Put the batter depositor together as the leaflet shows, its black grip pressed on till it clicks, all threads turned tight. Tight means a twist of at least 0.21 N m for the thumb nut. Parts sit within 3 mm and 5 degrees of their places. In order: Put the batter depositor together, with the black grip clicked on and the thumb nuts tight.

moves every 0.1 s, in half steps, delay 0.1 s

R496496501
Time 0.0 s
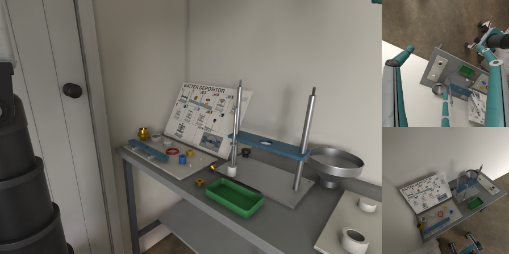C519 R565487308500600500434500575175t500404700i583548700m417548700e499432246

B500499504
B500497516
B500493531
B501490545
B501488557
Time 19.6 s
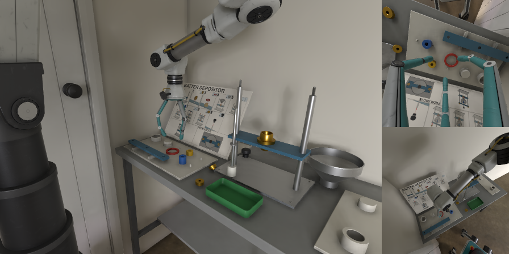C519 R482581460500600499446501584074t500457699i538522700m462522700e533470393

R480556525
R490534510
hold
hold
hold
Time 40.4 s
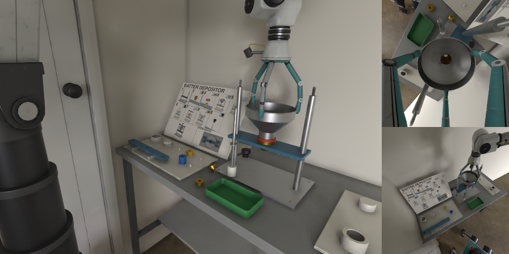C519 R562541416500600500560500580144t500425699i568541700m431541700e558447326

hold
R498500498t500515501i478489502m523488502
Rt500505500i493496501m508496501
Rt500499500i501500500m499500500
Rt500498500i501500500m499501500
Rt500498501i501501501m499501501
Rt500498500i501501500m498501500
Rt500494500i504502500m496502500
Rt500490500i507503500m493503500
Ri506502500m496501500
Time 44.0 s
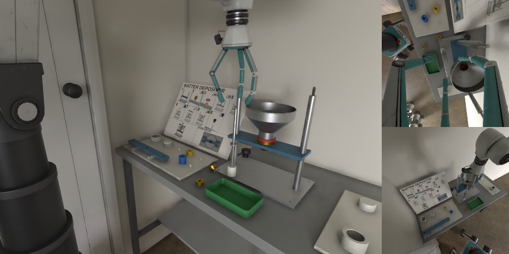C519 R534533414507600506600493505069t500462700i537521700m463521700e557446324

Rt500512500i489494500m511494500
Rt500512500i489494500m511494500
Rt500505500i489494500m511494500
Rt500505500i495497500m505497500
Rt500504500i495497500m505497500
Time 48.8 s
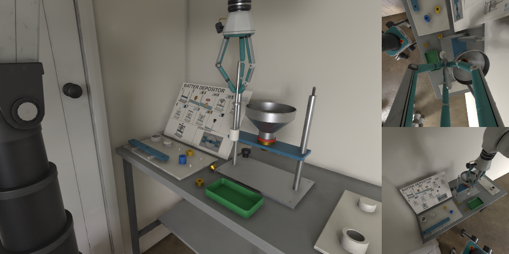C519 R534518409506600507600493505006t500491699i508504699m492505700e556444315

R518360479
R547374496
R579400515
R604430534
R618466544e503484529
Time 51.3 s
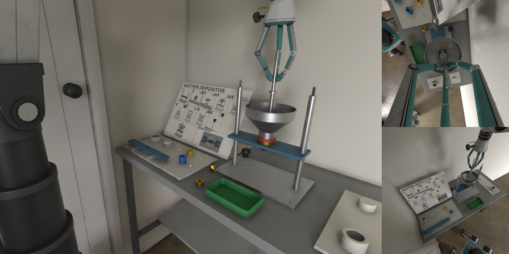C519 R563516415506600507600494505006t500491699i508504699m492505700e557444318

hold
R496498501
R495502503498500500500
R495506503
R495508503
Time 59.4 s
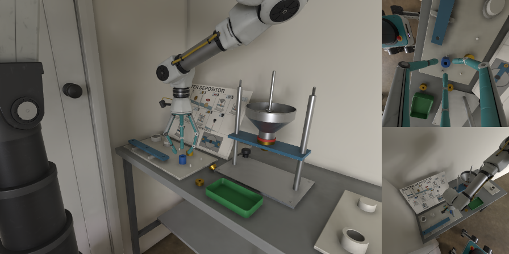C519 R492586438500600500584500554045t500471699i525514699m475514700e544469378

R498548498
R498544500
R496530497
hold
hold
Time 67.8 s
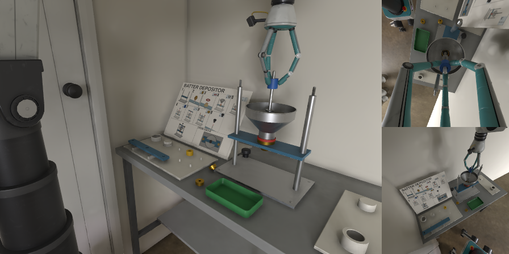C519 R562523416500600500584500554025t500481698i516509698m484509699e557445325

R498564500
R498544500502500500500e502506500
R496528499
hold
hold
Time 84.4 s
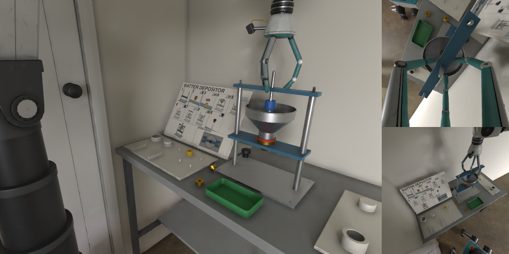C519 R563524418500600498570501572056t500465700i529517699m471518699e558444327

R496444499i500500501
R496418499e498478498
R496408499
R496414499
R496440499498500500500
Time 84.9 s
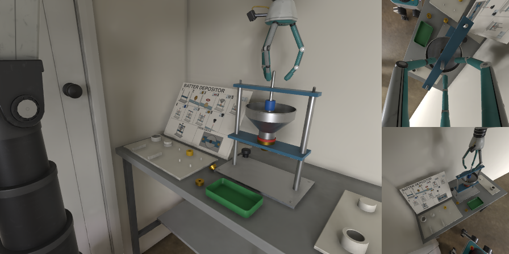C519 R563512418501600499570501572056t500465700i529517700m470517700e557440327

hold
hold
R496494497
hold
R496496497
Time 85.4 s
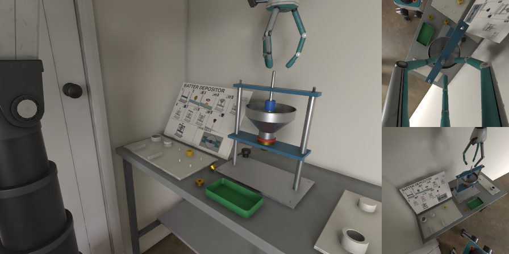C519 R563506418501600498570501572056t500465700i529517700m470517700e557439328

hold
R494496499t500503500i497498500m503499500
R478488500500496500500t500505500i495497500m505497500
R455478502500488500500t500505500
R413472508500468498500t500504499i495497499m505497499
R376474513498450498500t500509498i490494497m510494497
R355500520496436497500t500501500i501500500m500501500e499486540
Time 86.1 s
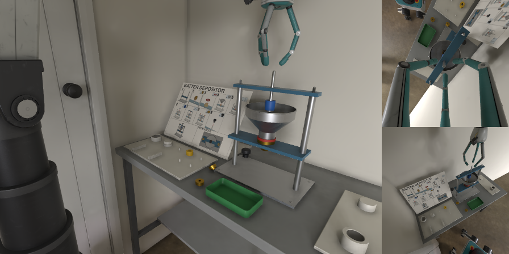C519 R555504419501600498562501578042t500472699i523514699m476513699e557438329

R350532525492430497500i503502501m497502501
R361568529489428496500
R373594529487426496500
R387614531485426495500
R399626532481426495500e482526615
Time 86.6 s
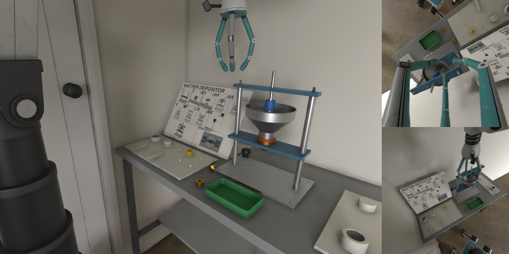C519 R528514424507600493518506598043t500472699i524514700m476514700e556438346

R411636532479428492500
R422642531475428492500
R436650530471428491500
R451654528467430490500e446566629
R469658525463430492500e434570627
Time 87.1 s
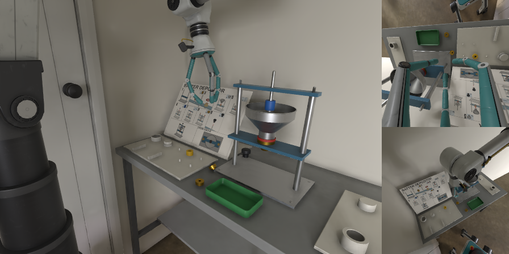C519 R513542430519596481469524592043t500472699i524514700m476514700e548447374

R484660524461430491500
R498662522455432490500
R505660517453436492500
R510642512461450493500
R513618506472466495500e433574549
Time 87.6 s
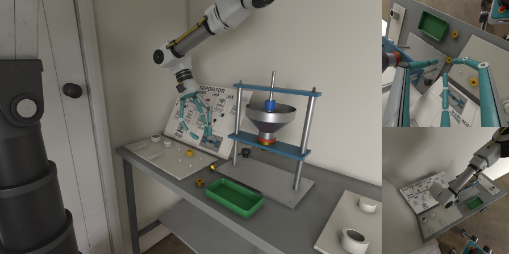C519 R513575433536586465435550557043t500472699i524514700m476514700e530465397

R515586496
R515558492
R510534491500496500500
hold
hold
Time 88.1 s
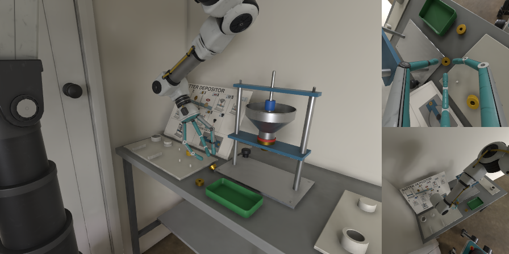C519 R516590433542582462430556545043t500472699i524514700m476514700e525473400

hold
hold
R508514489502500498500
R517530481
R520540475
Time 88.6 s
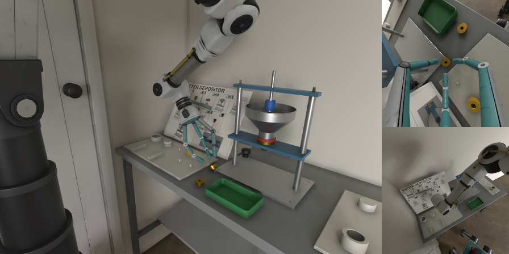C519 R517592432542583463430556545043t500472699i524514700m476514700e526474399

R518538479502500500500
R512524488
R505512493
hold
hold
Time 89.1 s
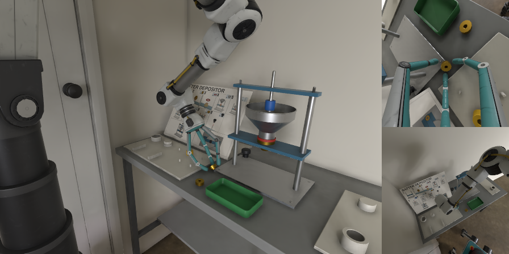C519 R520597429542583463430555546043t500472699i524514700m476514700e527477397

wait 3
R500498498
hold
hold
Rm500501500
hold
hold
Rt500505500i495497500m505498500
Rt500511500i490494500m510495500
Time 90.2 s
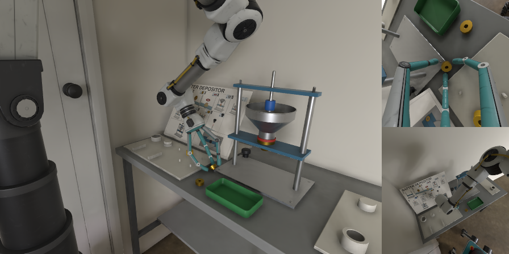C519 R520598429542583463430555546041t500473699i523514700m477514699e527477396

Rt500512500i490494500m510494500
Rt500505499i494496498m506496498
Rt500507497i487493495m513493495
Rt500514494i478488491m521488491
Rt500516494i477488491m522488491
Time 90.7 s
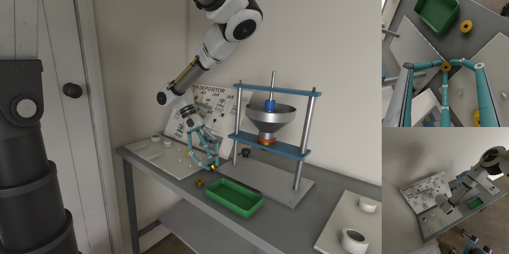C519 R520598429542583463430555546024t500483698i517509699m483509699e527477396

Rm522488491
Rt500514495m523488491
Ri477487490
hold
R496494501
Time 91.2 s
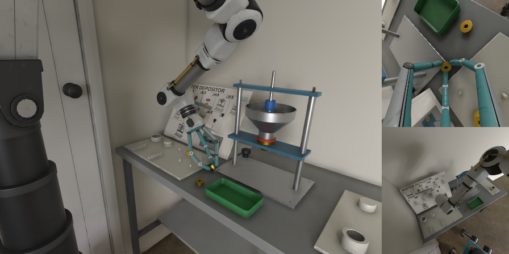C519 R520598429542583463430555546023t500484698i516509699m483510699e527477396

R491484505
R484470509
R478448512499490508500
R472426511498474522500e533444487
R472400509498454536500e559418463
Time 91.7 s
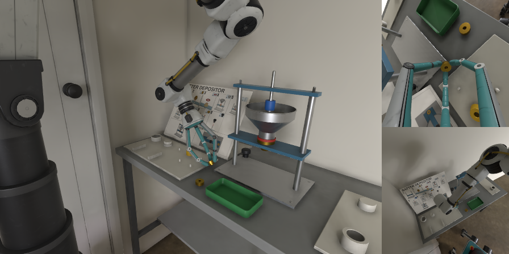C519 R518591431540585465426553542023t500484698i516509699m483510699e529473396

R471378501498434550500e577400438
R479360494498418557500
R489348492500408557500
R503342492501402551500
R517340493504398545500
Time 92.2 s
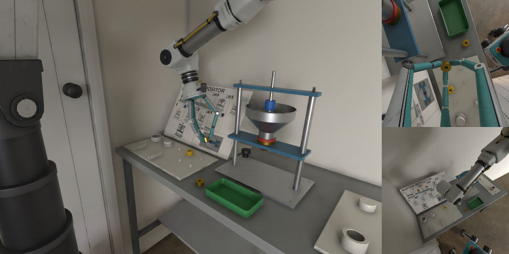C519 R514565432522596482402521492023t500484698i516509699m483510699e545452379

R527342495503396541500e556418374
R538342494504394535500t500513496i477489491m522487491e543428379
R543342497505392529500e531438390
R547342498506390523500e524448395
R555344499505388517500e515454411
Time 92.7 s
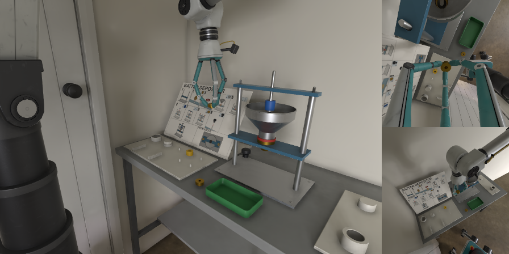C519 R520534432505600496431501428024t500484698i516510699m483509699e554437355

R563346501504386513500e508458428
R570368506503398509500
R576402509501418504500
R569446510500444502500i478487491m524488491
R554486507
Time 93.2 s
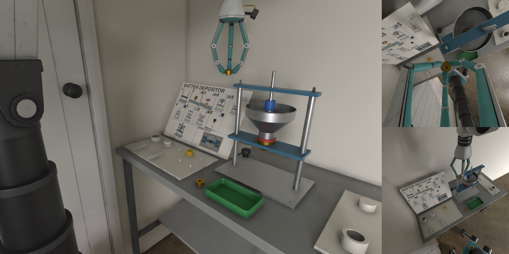C519 R534510434500600500489500401024t500484698i516510699m483509699e556432345

R534510506
R514520500
R504516499i477489490
R498510498
hold
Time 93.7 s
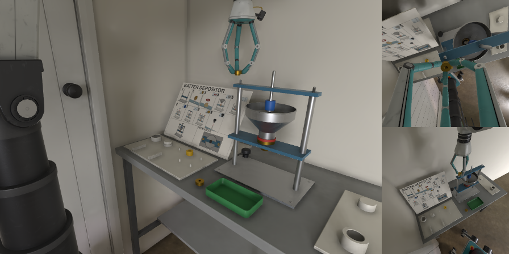C519 R539513434500600499495499400023t500484698i516509699m483510699e556433345

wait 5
R496496499
hold
hold
R498496502502498500500
R502498502502496500500
R503500505500494500500
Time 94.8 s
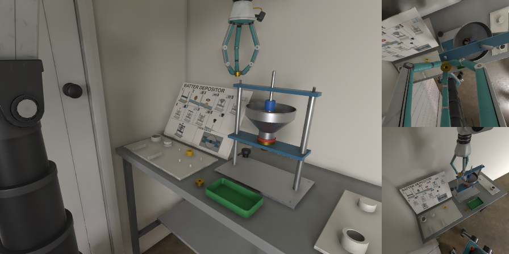C519 R539513435500600500495500400023t500484698i516509699m483509699e556433345

R507502505500492500500
R507502507500492500500
R507502505502492500500
R507502505502492498500
R507502505500492498500
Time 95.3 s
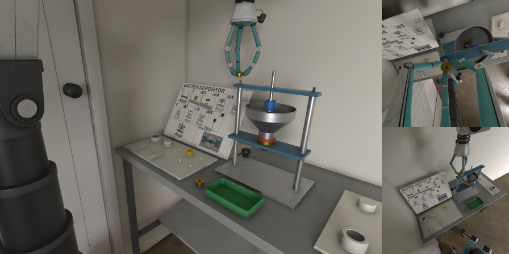C519 R541514436500600500501500400023t500484698i516509699m483509699e556434345

R505504505500492500500
R504506503
R500508500
R498508500
R496510497500496498500
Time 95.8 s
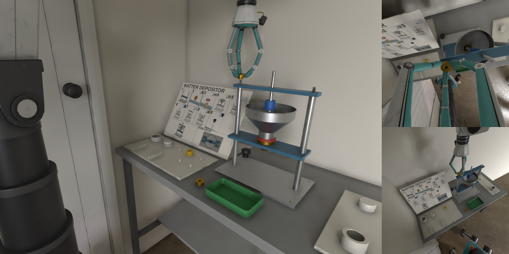C519 R542516437500600500504500400023t500484698i516509699m483509699e556434346

R496510499500492498500
R496510497500488498500
R496510497500486500500
R496508499500486500500e500500498
hold
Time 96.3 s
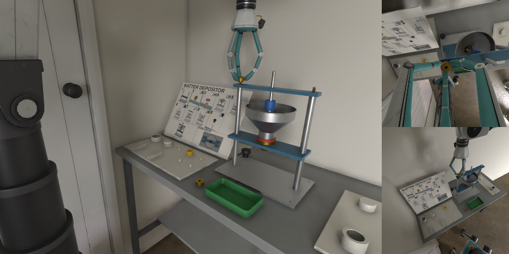C519 R542519437500600500512500401023t500484698i516509699m483509699e556435346

hold
hold
hold
R496498499500544500500
R496498499500590500500
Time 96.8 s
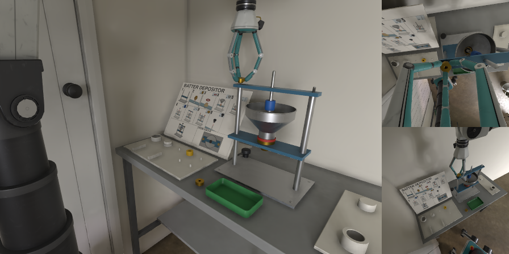C519 R542519437500600500509500400023t500484698i516509699m484510699e556435346

R496498499502626500500e501500496
R496498499502638500500
R496498499502642500500
R496498499500644500500t500513496i476490491m522487490e500498498
R496498499500644500500
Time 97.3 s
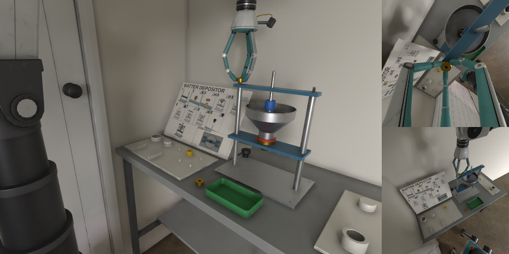C519 R542519437500600501426501433023t500483698i517509699m484510699e556435346

R496498499500644500500e498492500
R496498499500644500500
R496496499500644502500i475492491m520488492
R494496499500646502500e500498498
R494496499500646500500
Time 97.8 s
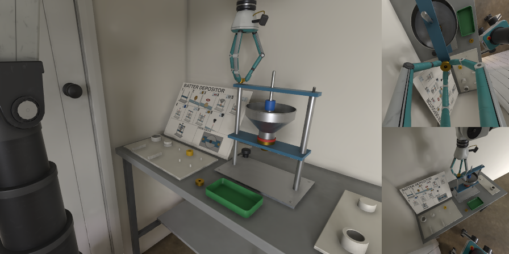C519 R542519436500600500404500526023t500482698i517508699m485509698e556434346

R494496501500644500500
R494498501500644500500e500498498
R496496501502644500500
R496496501502644500500t500516495
R496496501500644500500e500498498
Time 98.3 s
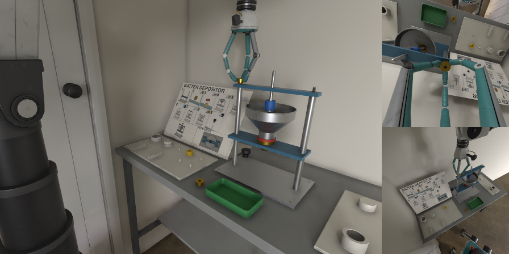C519 R542519436500600501471499596023t500482699i517508698m484508698e556433346

R496498501500646500500
R496496501500646500500e498492500
R496498501500646500500
R496496501502644500500
R496496501502644500500i478492492e501498496
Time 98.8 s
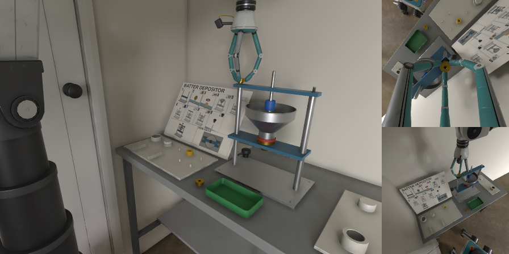C519 R542519436500600500565500576024t500482699i515508698m483508698e555432347

R498496502502644500500
R498498500502646500500
R498498500500646502500e500498500
R498496500500644502500i479490492m523489491
R498496500500644500500
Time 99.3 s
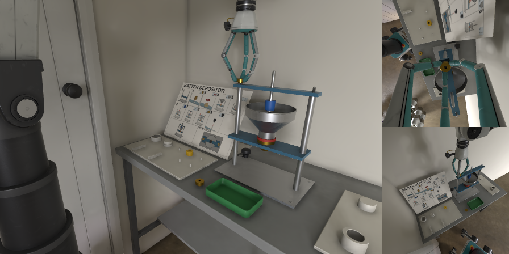C519 R542519437500600500599500485023t500483698i516509699m483508698e555431347

R496496499502638500500e501498496
R496496499502600500500
R496496499502558500500
hold
hold
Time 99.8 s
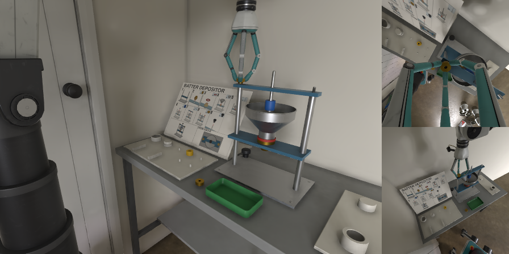C519 R542519437500600501571500429023t500483698i516509699m484509698e555431347

hold
hold
R496498499500498500500t500507497i488495496m511493496
R496498499500490500500t500501500i500500501m500500501
R496498499500454500500t500499500i501500500m499500500
R498498500500414500500t500498500i501501500m499501500e500504498
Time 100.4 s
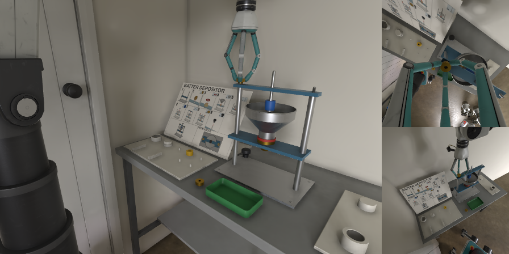C519 R542519437500600500575500434027t500482699i518510700m482510699e555431347

R498498498500380498500t500498500i501500499m499501499
R498498498500364498500t500497500i502501500m499502500
R496496497500358498500t500497500i503501500m499502500e501504496
R496498499500358500500t500498500i502501500
R496498499500356500500t500498500i502501500
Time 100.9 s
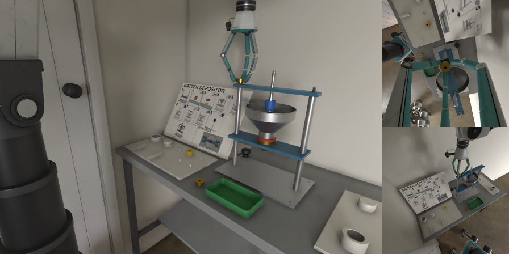C519 R542519437500600501598500517033t500478699i521511699m480512699e555431346

R496498499500356500500t500498500i501501500e502508498
R498498498500356500500t500497501m499500501
R498496498500356498500e500500500
R498496500500356498500
R496496499500356498500
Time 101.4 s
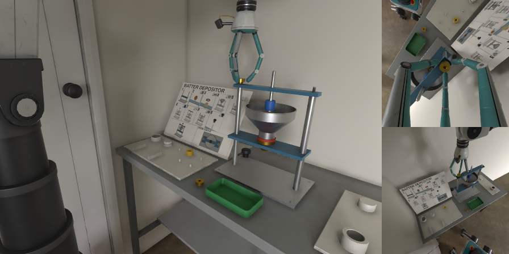C519 R542519437500600501538499592037t500475700i521512699m478512700e556432346

R496496499498356498500
R496498497498356498500e500504500
R496498499498356500500
R496498499500356500500
R496496499500356500500e501502496
